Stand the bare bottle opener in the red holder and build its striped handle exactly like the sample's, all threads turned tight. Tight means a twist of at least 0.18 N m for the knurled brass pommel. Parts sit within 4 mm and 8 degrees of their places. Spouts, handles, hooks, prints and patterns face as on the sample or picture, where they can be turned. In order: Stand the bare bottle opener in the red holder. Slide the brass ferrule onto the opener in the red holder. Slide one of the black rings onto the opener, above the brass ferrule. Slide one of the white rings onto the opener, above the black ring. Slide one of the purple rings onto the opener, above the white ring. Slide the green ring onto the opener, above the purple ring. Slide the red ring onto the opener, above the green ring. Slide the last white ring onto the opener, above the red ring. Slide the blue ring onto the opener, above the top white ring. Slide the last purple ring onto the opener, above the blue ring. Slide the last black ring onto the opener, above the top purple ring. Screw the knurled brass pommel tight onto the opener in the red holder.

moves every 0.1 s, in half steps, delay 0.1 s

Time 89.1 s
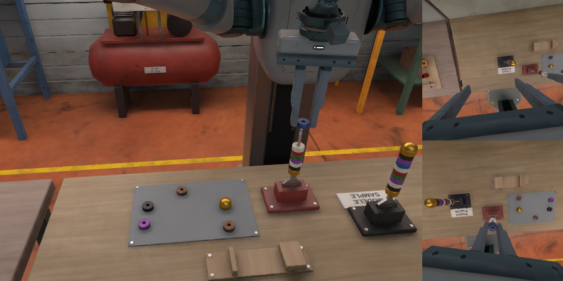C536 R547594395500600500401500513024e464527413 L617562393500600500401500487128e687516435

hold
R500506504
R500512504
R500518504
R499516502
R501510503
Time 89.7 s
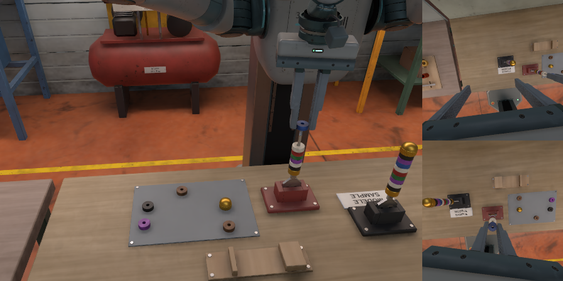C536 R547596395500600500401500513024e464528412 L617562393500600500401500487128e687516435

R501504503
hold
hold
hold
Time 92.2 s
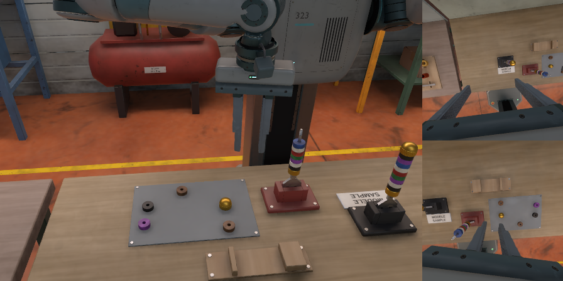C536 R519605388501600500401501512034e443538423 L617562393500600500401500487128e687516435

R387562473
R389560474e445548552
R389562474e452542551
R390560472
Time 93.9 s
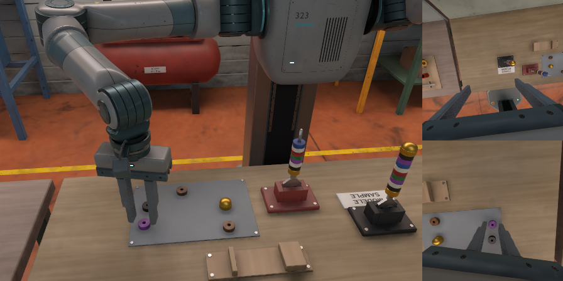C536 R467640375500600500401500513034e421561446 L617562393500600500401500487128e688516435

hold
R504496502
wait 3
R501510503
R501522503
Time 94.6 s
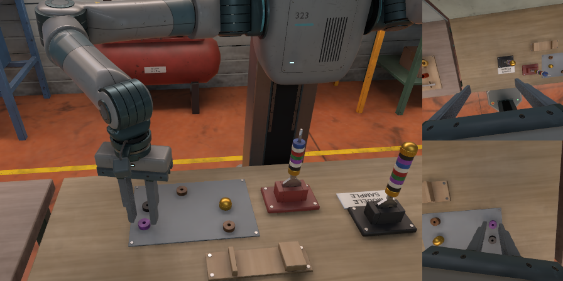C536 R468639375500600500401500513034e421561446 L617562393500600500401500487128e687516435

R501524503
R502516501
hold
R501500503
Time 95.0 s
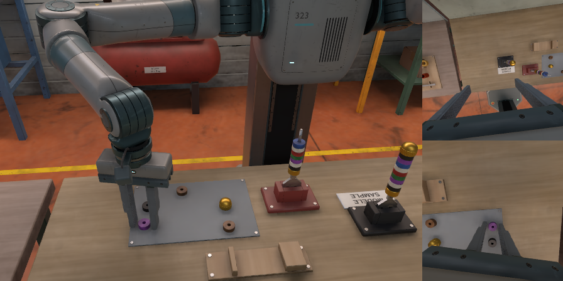C536 R468643375500600500401500513034e421562446 L617562393500600500401500487128e687516435

hold
R501498503500500500486
hold
hold
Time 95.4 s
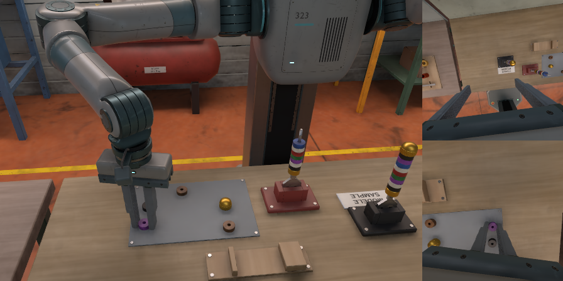C536 R468644375500600500401500513024e421562446 L617562393500600500401500487128e688516435

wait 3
R504482502
R509464504
R533440510
R560426517
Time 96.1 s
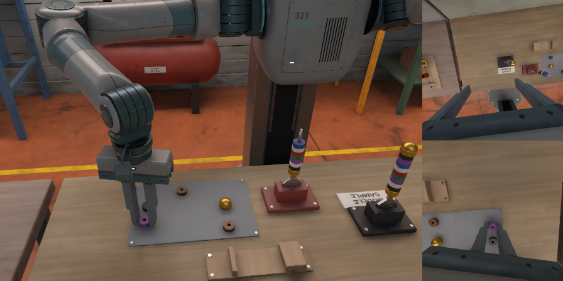C536 R468640375500600500401500513024e421562446 L617562393500600500401500487128e687516435

R587422525
R602422527e528462460
R607426529e536458452
R609426530e542456448
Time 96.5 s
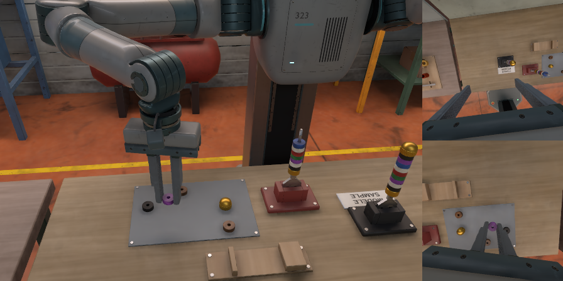C536 R483627379500600500401500513024e424557442 L617562393500600500401500487128e688516435

R608428532e544456449
R608428532e552452446
R608428532e556448446
R609428530e561446446
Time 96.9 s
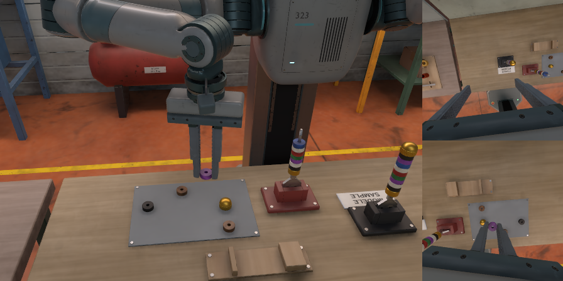C536 R502615384500600500401500513024e431549433 L617562393500600500401500487128e687516435

R609428530e567444446
R609428530
R610428532
R610430532
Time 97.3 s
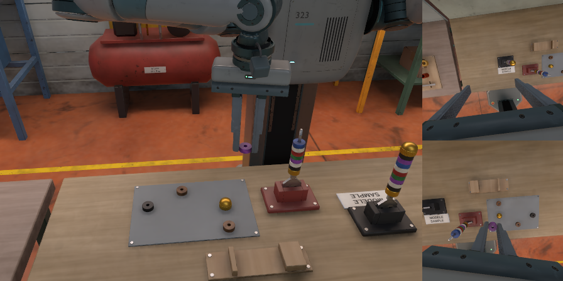C536 R521602389500600500401500513024e442539424 L617562393500600500401500487128e687516435

R613446531e587444455
R609464530
R591484526
R566496520
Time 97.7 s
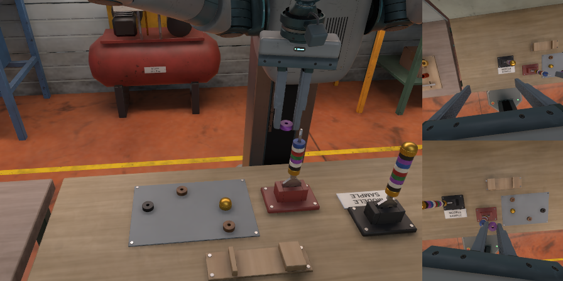C536 R541594394500600500401500513024e457529416 L617562393500600500401500487128e687516435

R535502511
hold
hold
hold
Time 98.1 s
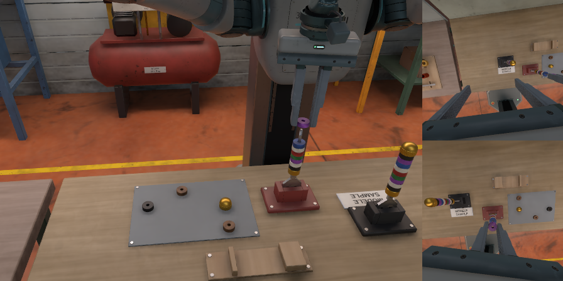C536 R547594395500600500401500513024e464527413 L617562393500600500401500487128e687516435

R501498503
hold
hold
hold
R499500502
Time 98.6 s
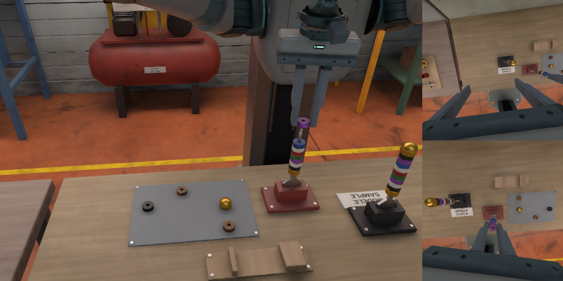C536 R547594396500600500401500513024e464527413 L617562393500600500401500487128e687516435

hold
hold
R499506502
R499514502
R499518502
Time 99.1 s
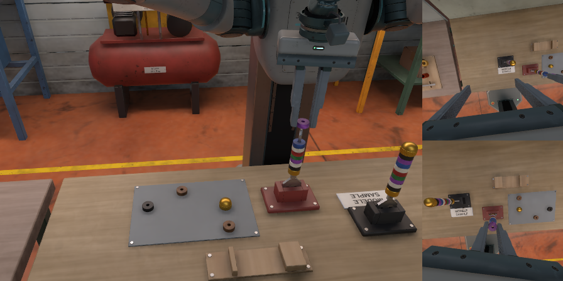C536 R547595395500600500401500513024e464527412 L617562393500600500401500487128e687516435

R501516503
R500510504
hold
hold
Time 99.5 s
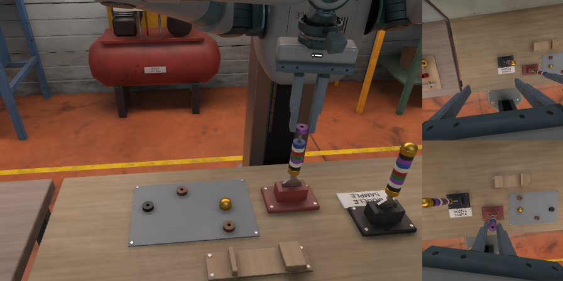C536 R547597396500600500401500513024e464529412 L617562393500600500401500487128e687516435

hold
R500510500
R500522500
R500532500e503512493
R501532503500500500510
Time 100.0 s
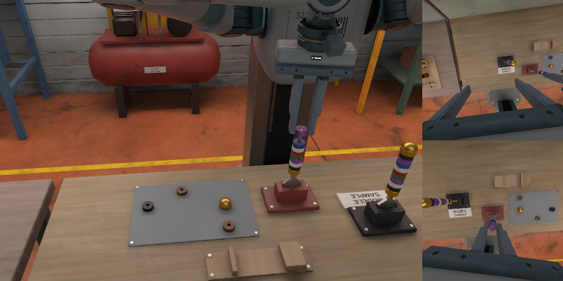C536 R547599395500600500401500513024e463530411 L617562393500600500401500487128e687516435

R501522503
hold
hold
hold
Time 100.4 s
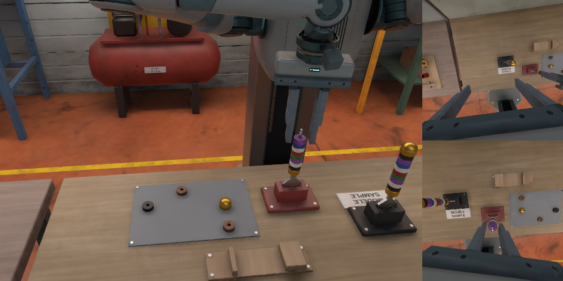C536 R547604395500600500401500513034e464531411 L617562393500600500401500487128e688516435

hold
R501482503
R499464502
R493436501
R480424500
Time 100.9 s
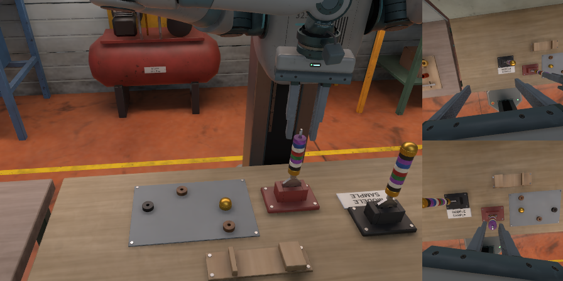C536 R547600395500600500401500513034e463530411 L617562393500600500401500487128e688516435

R451456498
R419506496e434520537
R397546492
R388558491
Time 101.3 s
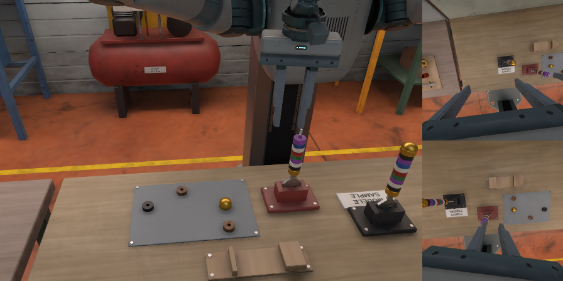C536 R537595395500600500401500513034e457529416 L617562393500600500401500487128e688516435

R388560491
R390562492499500502500
R390562492e423560556
R390562492e431554559
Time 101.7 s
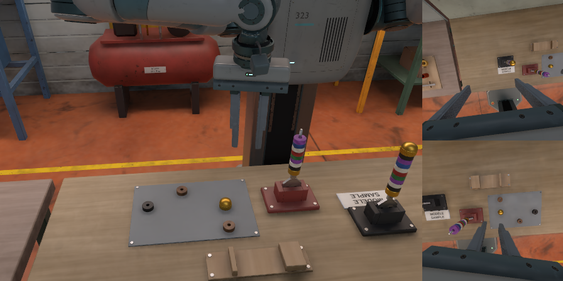C536 R518606393501600500401501513034e441540425 L617562393500600500401500487128e687516435

R390560492e433552565
R390560492e439552565
R391560490e446550564
R391560490e451548564
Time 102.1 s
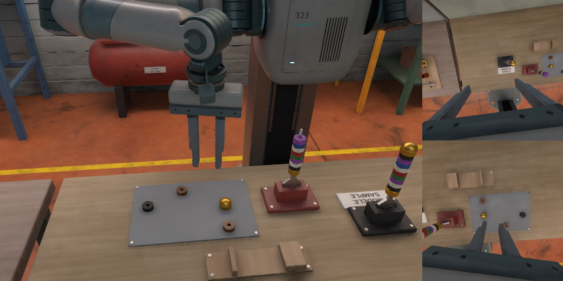C536 R498617391501600500401501512034e428549437 L617562393500600500401500487128e688516435

R391560490e455546563
R393560491e460544561
R398564493e467540556
R409564493e477534542
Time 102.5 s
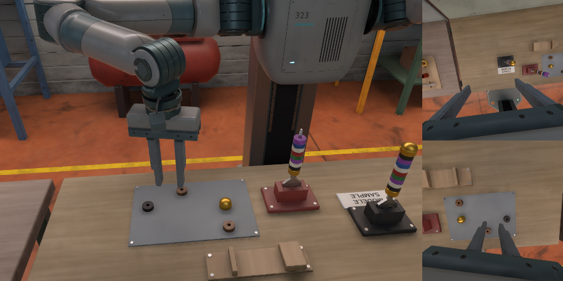C536 R479629389501600500401501513034e420558449 L617562393500600500401500487128e688516435

R436558496e485520529
R466546498e492514514
R487526499
R497510501
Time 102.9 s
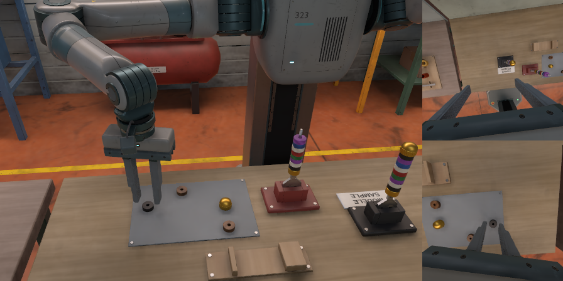C536 R468639388500600500401500512034e416563455 L617562393500600500401500487128e688516435

hold
hold
R501510503
R501522503
R503524503
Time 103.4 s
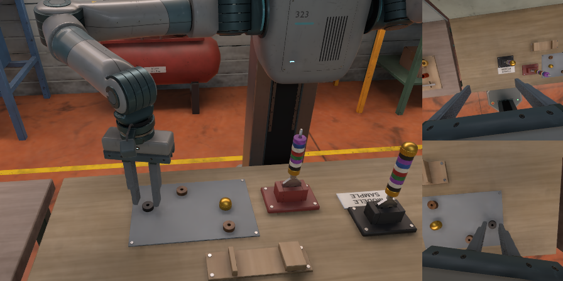C536 R467640388500600500401500513034e416563456 L617562393500600500401500487128e688516435

R504516502
hold
hold
hold
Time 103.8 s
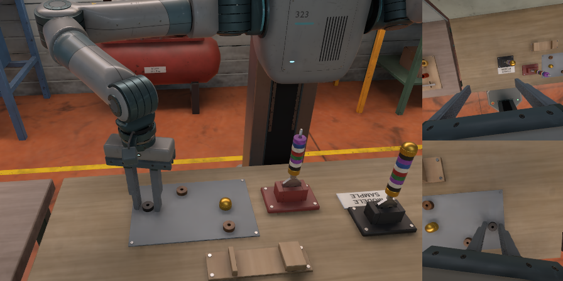C536 R468644388500600500401500513034e416564455 L617562393500600500401500487128e688516435

R501498503500500500486
hold
hold
hold
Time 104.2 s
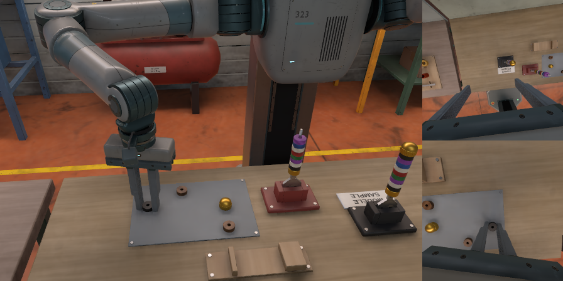C536 R468644388500600500401500513024e416564455 L617562393500600500401500487128e688516435

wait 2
R504484502
R510466502
R533442504
R560426508
R585420510e524466454
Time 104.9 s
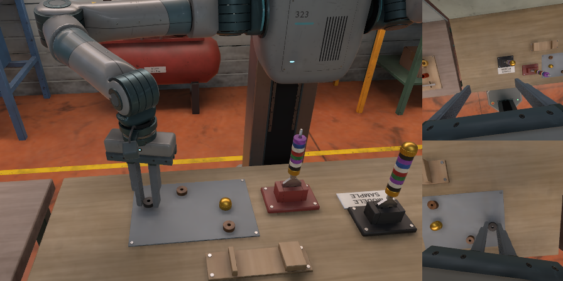C536 R469639388500600500401500513024e417563455 L617562393500600500401500487128e688516435

R600422511e534456441
R606426511
R609426515
R609426515
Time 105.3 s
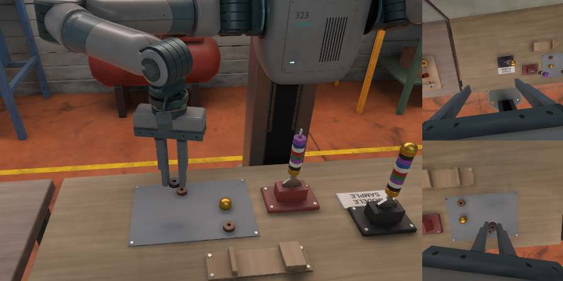C536 R485626389500600500401500513024e422556446 L617562393500600500401500487128e688516435

R609426515
R610428513e562444431
R610428513e571438432
R610428513e575434437
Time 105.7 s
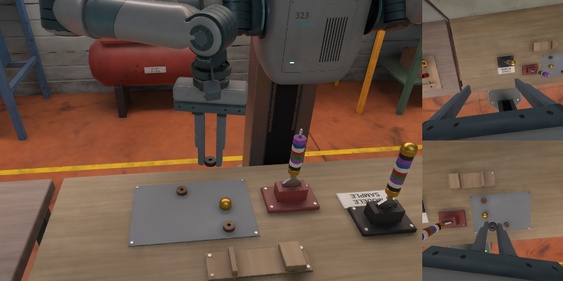C536 R504613391499600500401499513024e431548434 L617562393500600500401500487128e687516435

R610428513
R609428515
R609432515
R612446513e592446448
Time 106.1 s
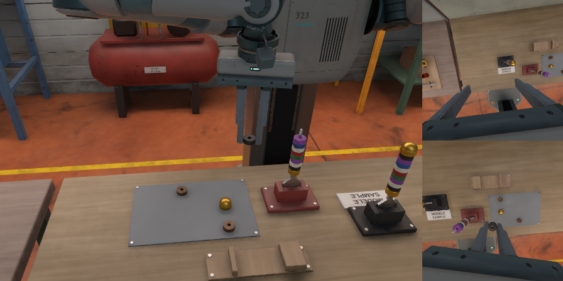C536 R524601393499600500401499513024e445536423 L617562393500600500401500487128e687516435

R612464513e593452451
R593484512
R566496509
R534502506
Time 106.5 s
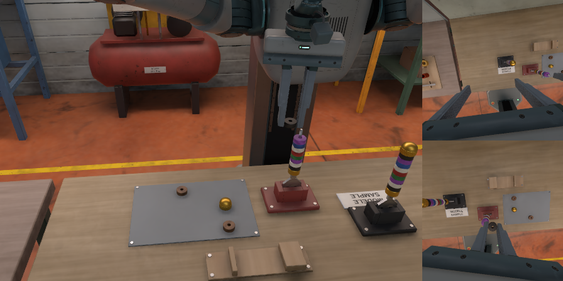C536 R543593395499600500401499513024e460527415 L617562393500600500401500487128e687516435

R514502504
hold
hold
hold
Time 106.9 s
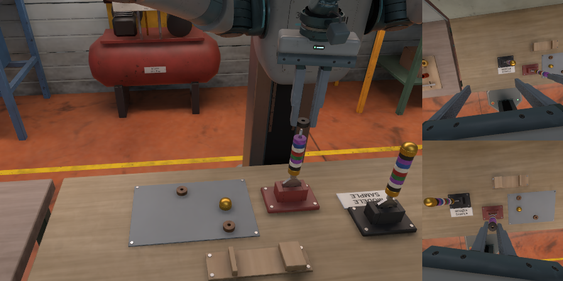C536 R547594396500600500401500513024e464527413 L617562393500600500401500487128e688516435

R500506500
R500514500
R499518502
R499516502
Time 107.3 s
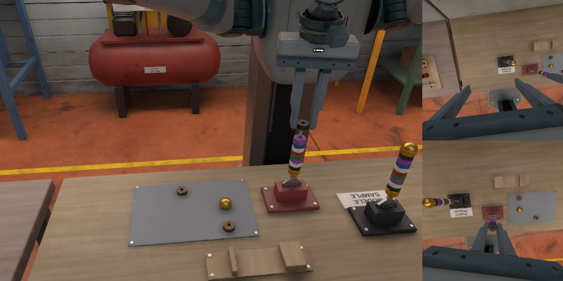C536 R547596395500600500401500513024e464527412 L617562393500600500401500487128e688516435

hold
R501504503
R501500503
hold
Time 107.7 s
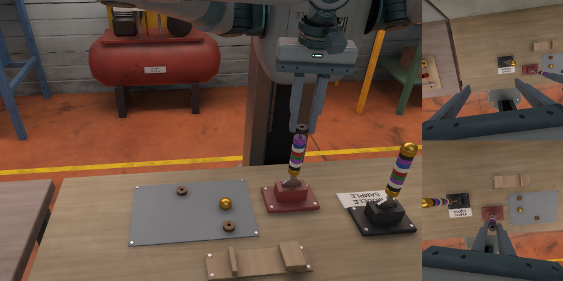C536 R547597395500600500401500513024e464528412 L617562393500600500401500487128e688516435

hold
R501506503
R501514503
R499520502
R499518502500500500511
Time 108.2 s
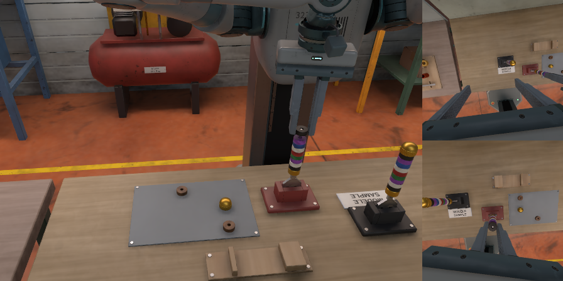C536 R547599396500600500401500513024e464529411 L617562393500600500401500487128e688516435

R499512502
hold
hold
hold
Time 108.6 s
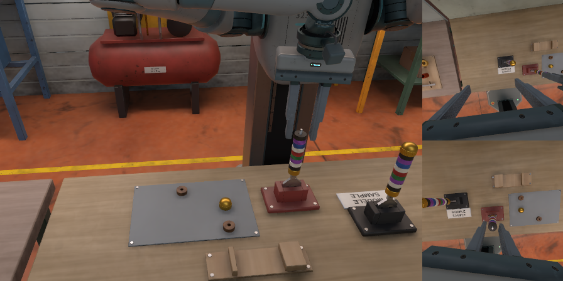C536 R547601395500600500401500513035e464531411 L617562393500600500401500487128e688516435

hold
R501480503500498500500
R501458503500494500500e503478508
R499422502500488500500e504464515
R495406502500480500500e500460520
R470450498500472500500
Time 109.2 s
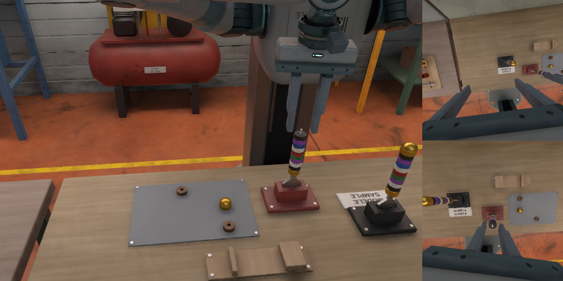C536 R547595395500600500400500509035e464527412 L617562393500600500401500487128e687516435

R444518493500468500500
R422578488500466500500
R417602486500464500500
R416608488500464500500e430580522
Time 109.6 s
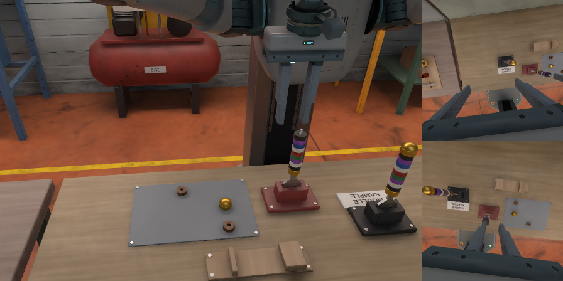C536 R539594394500600500400500491035e457531415 L617562393500600500401500487128e688516435

R418610488499466502500e434576526
R418608488497466501500e436572533
R420610489497466501500e439574535
R422608490500466500500e446572535
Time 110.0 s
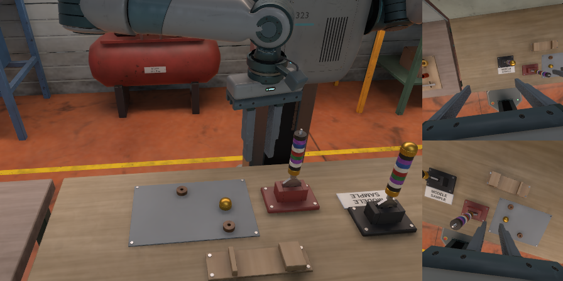C536 R524614392500600500405500470035e444545420 L617562393500600500401500487128e688516435

R430606491500466500500e453564534
R450588494500472500500
R473564497497478501500
R489536500
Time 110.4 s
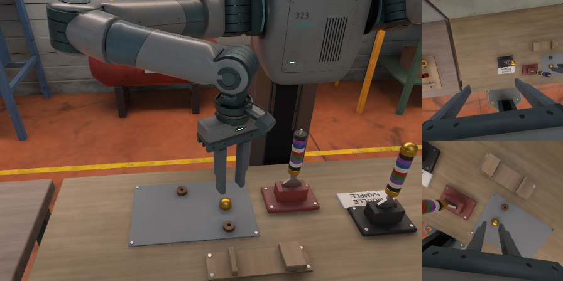C536 R512632390501600501413501451035e435556426 L617562393500600500401500487128e688516435

hold
hold
R502496501500500500500
hold
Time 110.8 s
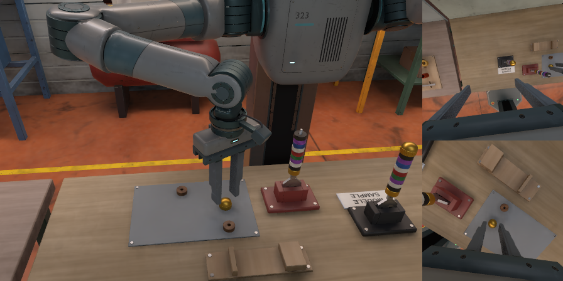C536 R510637389500600500415500447035e434558427 L617562393500600500401500487128e687516435

hold
hold
hold
R501520503
R501540503
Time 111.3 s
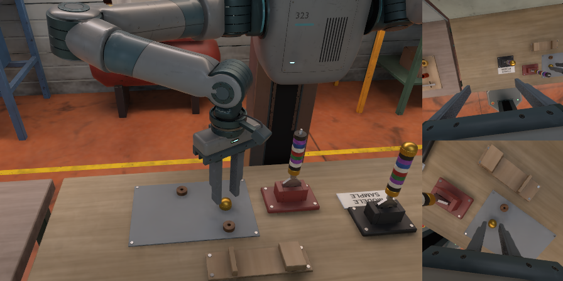C536 R510637389500600500415500447035e435558427 L617562393500600500401500487128e687516435

R501542503
R502526501
hold
hold
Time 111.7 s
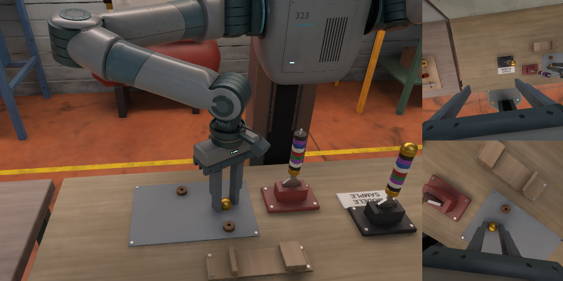C536 R510644389500600500415500447035e435561426 L617562393500600500401500487128e687516435

hold
R501498503500500500486
hold
hold
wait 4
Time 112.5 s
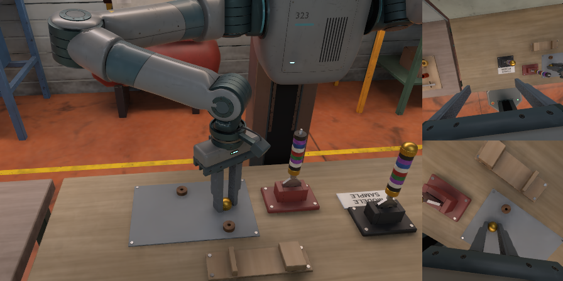C536 R510644389500600500415500447026e435561426 L617562393500600500401500487128e687516435

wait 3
R504482502500494500500
R507462503500488500500
R522428505500478500500e513464490
R538402508500470500500e526450481
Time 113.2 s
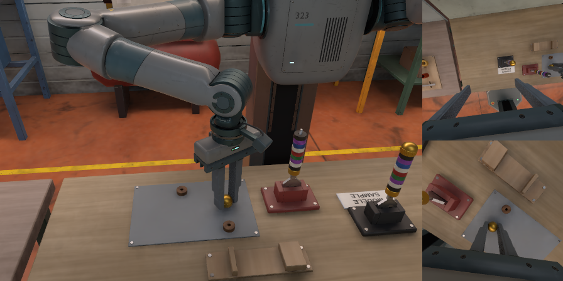C536 R511640389500600500418500443026e435561426 L617562393500600500401500487128e687516435

R554384510499464502500e536440472
R564380513499462502500e545438467
R568380514500462500500e552438466
R570380515500462500500e553434468
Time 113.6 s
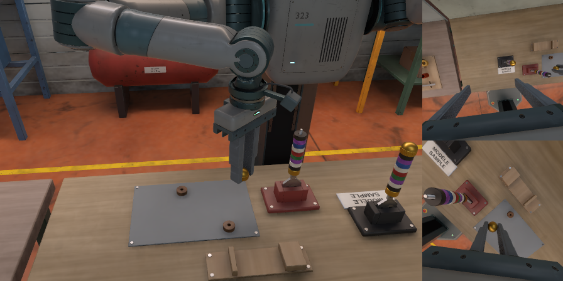C536 R520621391500600499432499427026e440551423 L617562393500600500401500487128e687516435

R570382515500462500500e557434470
R572384514500462500500e564436469
R582402516500460500500e572442466
R591426517500460500500e580452461
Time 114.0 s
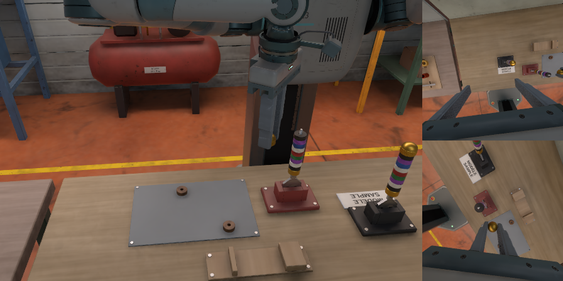C536 R532600393500600499451500413026e450539417 L617562393500600500401500487128e687516435

R582460518500468500500e573470462
R564484513501478498500e557486470
R537500510501488498500
hold
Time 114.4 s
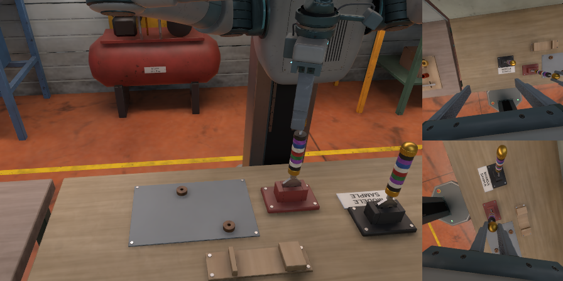C536 R546594395500600500468500405026e462532411 L617562393500600500401500487128e687516435

hold
hold
hold
R500504500
R500512500
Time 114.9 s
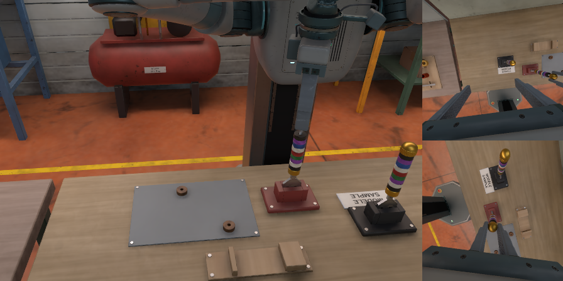C536 R547594396501600500469500405026e463532410 L617562393500600500401500487128e687516435

R499520502
R499522502
hold
R499506502
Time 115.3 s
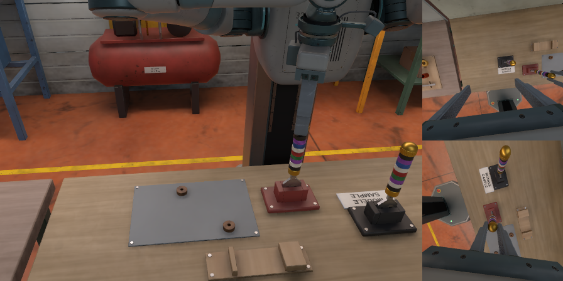C536 R547597395500600500469500405026e463534410 L617562393500600500401500487128e687516435

hold
hold
R501498503500544500500
R501498503500588500500e504480506
